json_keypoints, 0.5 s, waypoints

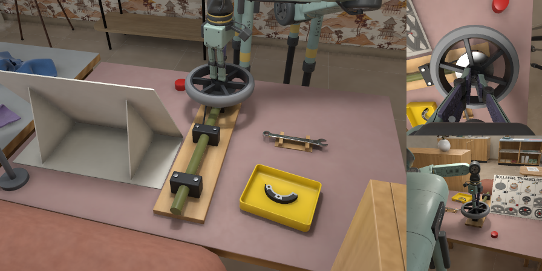R 558 -297 946, 0 0 -100, -85 52 0, 12. Base. Camera 1403 -389 1459, -75 4 -66, 7 100 -3
{"arm": {"points": [557.5, -296.9, 1065.6, 571.4, -305.2, 945.6, 543.9, -288.4, 945.6]}, "base": [0.0, 0.0, 0.000]}

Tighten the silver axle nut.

{"arm": {"points": [557.8, -296.8, 1066.0, 562.1, -306.3, 946.0, 554.1, -287.9, 946.0]}, "base": [-0.1, 0.0, 0.000]}
